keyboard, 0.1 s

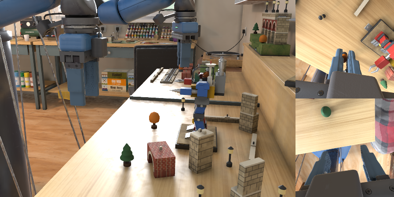R -127 161 565, 0 100 0, -20 0 -98, 60. L 111 151 890, 0 100 0, 25 0 -97, 11. Base. Camera 1138, 0 29 96, 100 0 0

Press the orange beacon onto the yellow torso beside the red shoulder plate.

L> d4 r7 s17 q10 x11
